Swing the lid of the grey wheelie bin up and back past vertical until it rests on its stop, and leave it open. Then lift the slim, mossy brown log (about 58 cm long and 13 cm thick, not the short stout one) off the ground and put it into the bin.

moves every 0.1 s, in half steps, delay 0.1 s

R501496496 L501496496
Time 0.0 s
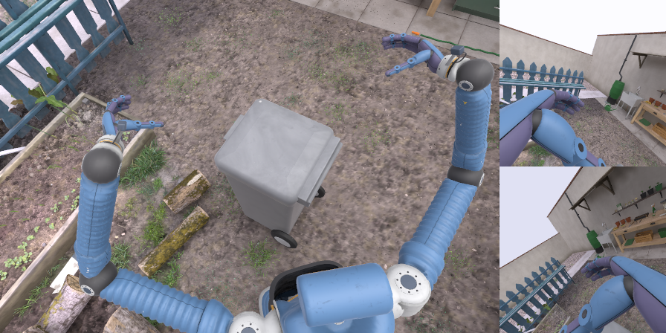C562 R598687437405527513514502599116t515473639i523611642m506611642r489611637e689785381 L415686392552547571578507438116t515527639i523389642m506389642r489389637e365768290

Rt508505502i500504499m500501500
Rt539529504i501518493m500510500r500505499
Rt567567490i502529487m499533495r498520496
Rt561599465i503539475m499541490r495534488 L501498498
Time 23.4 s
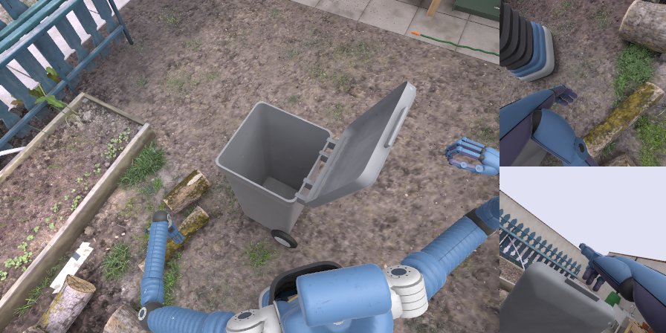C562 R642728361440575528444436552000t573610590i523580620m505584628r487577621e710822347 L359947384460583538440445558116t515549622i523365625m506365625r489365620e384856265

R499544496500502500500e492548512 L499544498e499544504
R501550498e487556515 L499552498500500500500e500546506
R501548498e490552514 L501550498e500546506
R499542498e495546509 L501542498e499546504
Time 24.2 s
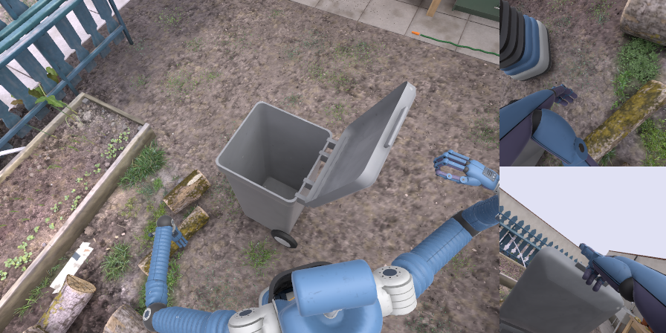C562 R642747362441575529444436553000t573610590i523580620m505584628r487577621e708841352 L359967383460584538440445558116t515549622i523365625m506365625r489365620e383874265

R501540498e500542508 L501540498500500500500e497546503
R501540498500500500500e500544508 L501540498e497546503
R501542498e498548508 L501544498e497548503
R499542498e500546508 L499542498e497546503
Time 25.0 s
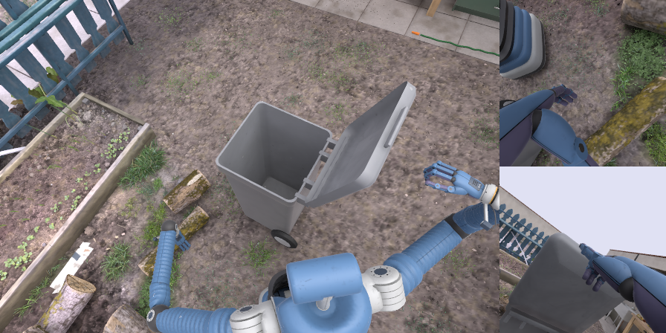C562 R642766362441576528444436553000t573610590i523580620m505584628r487577621e709859355 L359986383460584537440446558116t515549622i523365625m506365625r489365620e380893265

R499542498e502544507 L500542500e495548503
R499544498e500548508 L501544498e495550503
R501542498e502546507 L501544498e496550501
R501540498e502544507 L501542498e495548503
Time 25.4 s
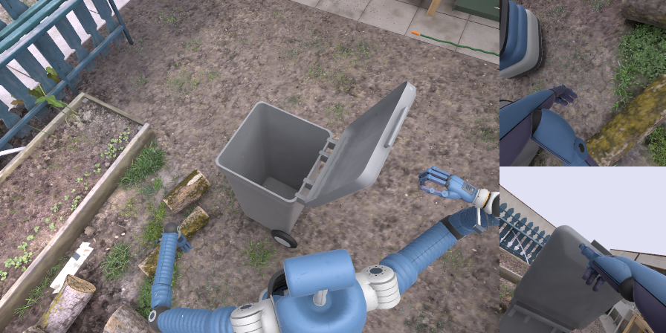C562 R642776362441576528444436553000t573610590i523580620m505584628r487577621e709868356 L359996382460584537440446558116t515549622i523365625m506365625r489365620e379903265

R499540498498500499500e503542505 L501538498e495546503
R499536498e502540507 L498536499500500500500e495544503
R501538498e502542507 L498538499e495544503
R501540498e502546509 L501542498e495548503
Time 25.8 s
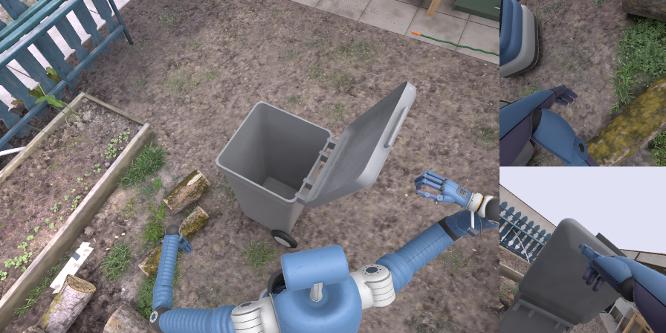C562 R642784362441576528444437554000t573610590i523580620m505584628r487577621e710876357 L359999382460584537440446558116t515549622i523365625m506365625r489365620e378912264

R499540498e502546507 L502540501e493548502
R499538498e505542506 L500536500e493546502
R501538496e503544505 L500538500e493546502
R501538496e502544507 L500538500e493546502
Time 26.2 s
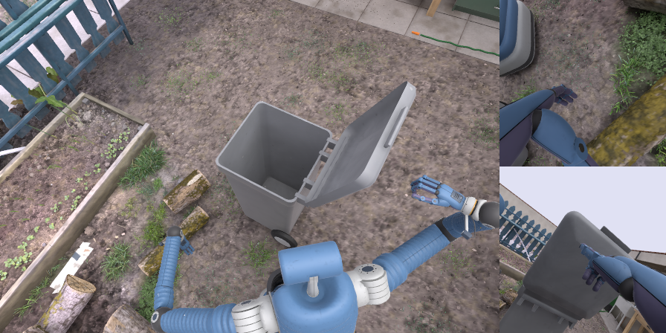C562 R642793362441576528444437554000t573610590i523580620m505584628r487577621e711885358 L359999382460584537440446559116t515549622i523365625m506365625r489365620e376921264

R501536496e504542507 L500536500e493546502
R499536498e504542507 L498534499e492546500
R499538496502500501500e504544507 L499536502e491546502
R499536496e505542506 L499534502502500501500e491546502
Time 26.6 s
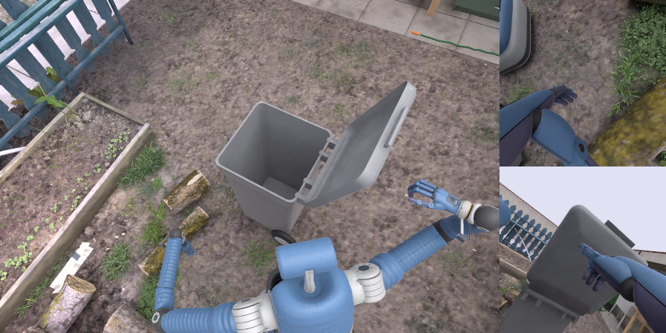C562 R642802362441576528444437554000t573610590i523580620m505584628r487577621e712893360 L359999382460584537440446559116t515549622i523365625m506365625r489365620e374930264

R502530494e507536504 L499528502e489542501
R502522492e508528502 L499520504e489536501
R502516494e505522504 L499512504e493528504
R500508494e498514508 L499504504502500501500e497514503
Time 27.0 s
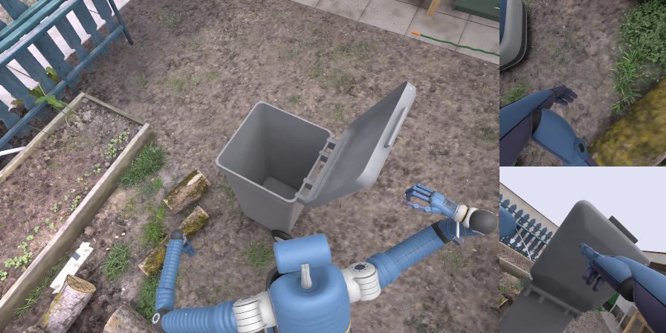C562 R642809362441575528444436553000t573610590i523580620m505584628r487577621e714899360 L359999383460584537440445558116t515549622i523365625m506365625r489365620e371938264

R500502494502500501500 L498496501e499504504
hold
hold
hold
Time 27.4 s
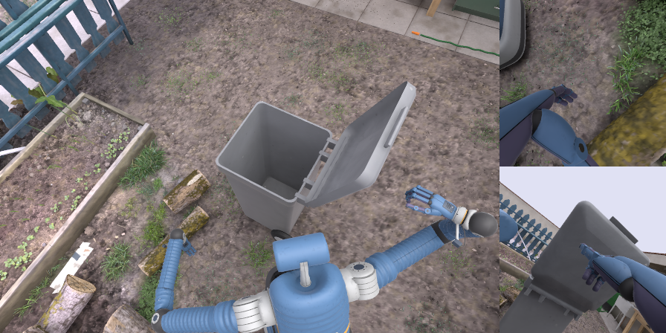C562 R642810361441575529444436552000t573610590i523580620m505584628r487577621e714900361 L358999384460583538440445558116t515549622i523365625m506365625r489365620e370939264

R500498500
hold
L498508501
L492518506
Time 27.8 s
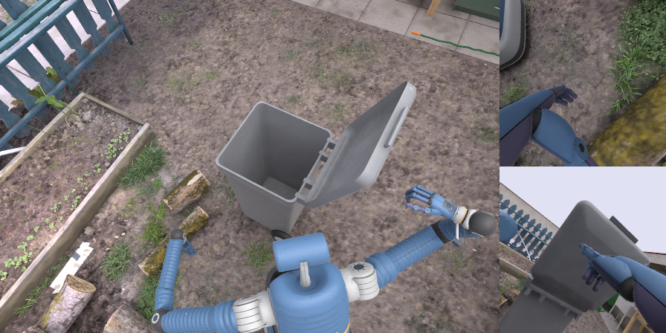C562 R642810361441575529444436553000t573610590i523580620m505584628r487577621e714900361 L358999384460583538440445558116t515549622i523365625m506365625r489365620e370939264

L482538512499500498500
L472556517
L467572522497500497500
L462574524
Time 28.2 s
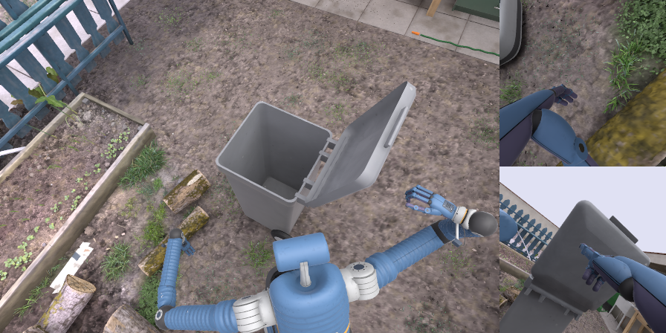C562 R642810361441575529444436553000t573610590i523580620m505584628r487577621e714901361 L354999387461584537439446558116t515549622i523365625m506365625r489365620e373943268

L460568530499500498500
L459558534
L458550536
L458546538
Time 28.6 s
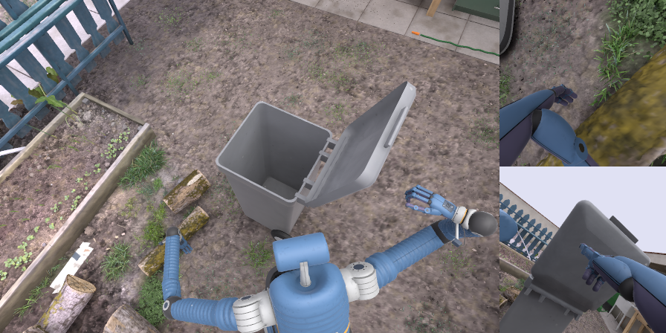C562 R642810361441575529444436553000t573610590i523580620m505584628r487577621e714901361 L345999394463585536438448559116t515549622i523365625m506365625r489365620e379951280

L462540537
L468534532
L474528524
L480524517
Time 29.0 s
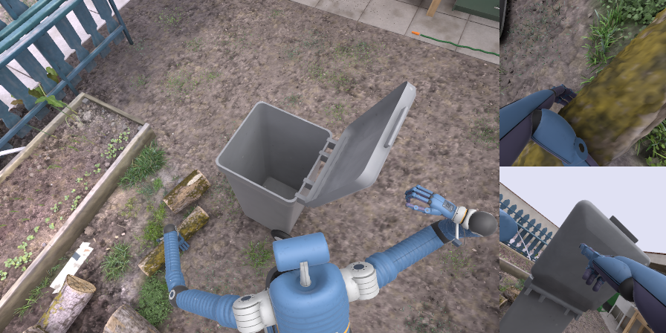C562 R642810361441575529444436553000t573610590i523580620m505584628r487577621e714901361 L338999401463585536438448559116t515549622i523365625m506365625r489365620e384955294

L487518511
L494512507
L498506501
hold
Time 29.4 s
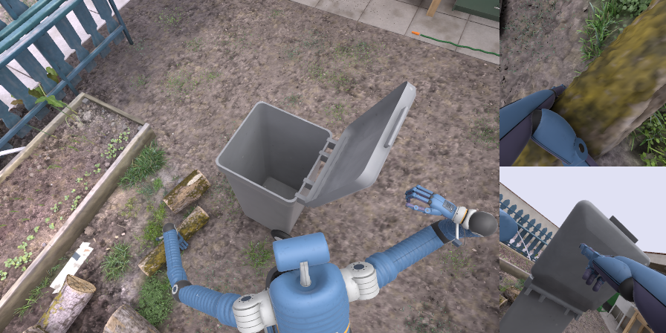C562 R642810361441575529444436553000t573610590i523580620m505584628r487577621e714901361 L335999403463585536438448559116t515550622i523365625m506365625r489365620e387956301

Lt501500499
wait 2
L499498498
L498496499498498499500i500502502m500502502r500501502
Li500505505m500505505r500505505
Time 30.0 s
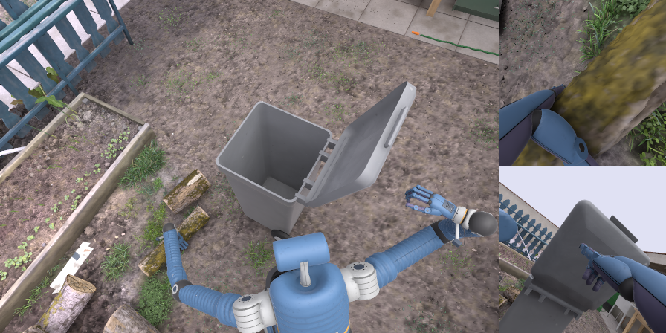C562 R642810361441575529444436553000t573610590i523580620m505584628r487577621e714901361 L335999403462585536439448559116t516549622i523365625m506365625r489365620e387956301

Lt499501499
Lt499501499i500505504m500505504r500506504
Li500506504m500506504r500505504
Li500506504m500506504r500505504
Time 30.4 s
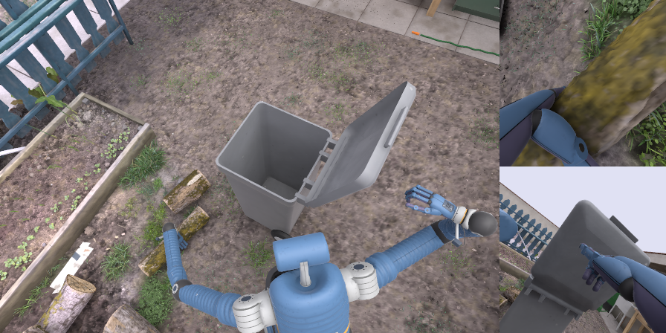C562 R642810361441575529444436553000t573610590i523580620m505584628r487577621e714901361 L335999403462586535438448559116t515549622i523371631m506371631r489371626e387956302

Li500505504m500505504r500504504
L501498498i500502502m500505504r500505504
Li500499499m500505504r500505504
Lm500505503r500506504
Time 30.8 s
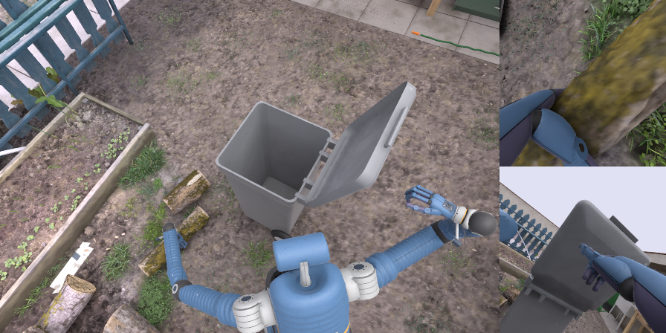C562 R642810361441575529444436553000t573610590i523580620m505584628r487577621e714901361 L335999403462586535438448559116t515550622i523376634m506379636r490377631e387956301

Lm500506503r500506503
Lm500506503r500506503
Lm500505503r500501500
Lt500492506i500506502m500502500r500502501
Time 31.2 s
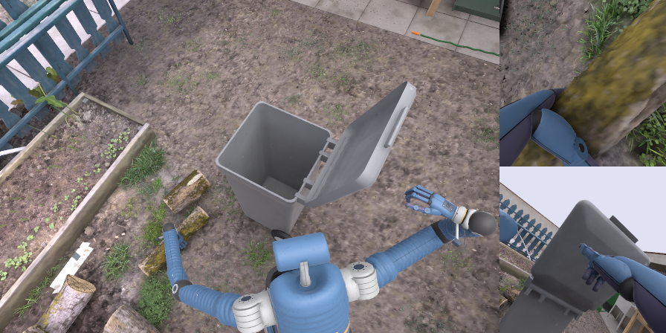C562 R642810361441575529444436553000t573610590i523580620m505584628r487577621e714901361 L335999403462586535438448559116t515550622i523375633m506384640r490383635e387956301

Lt500482512i499513504m500506499r500504501
L500498500502500501500t499475516i499519505m500510500r500507501
Lm500513501r500509502
R499498498 Li500515504m500515501r500510502
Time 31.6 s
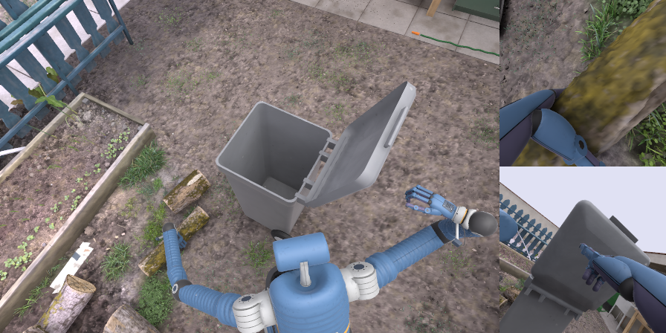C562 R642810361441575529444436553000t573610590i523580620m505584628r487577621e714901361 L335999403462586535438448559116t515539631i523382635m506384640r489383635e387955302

Li500515504
hold
Lt498486506i500521507m500521502r501508502
L502502499505500504500t498483507i500521507r501508502
